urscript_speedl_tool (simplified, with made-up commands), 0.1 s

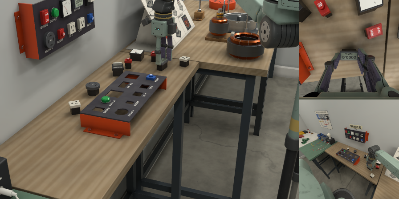R 48 533 1413, 0 100 0, 49 0 87, 49. Camera 578, 0 45 89, 100 0 0

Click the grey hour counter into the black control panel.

speedl(in_tool([-0.003, -0.022, -0.150, 0.01, 0.00, -0.87]), a=5)
rq_move(176)
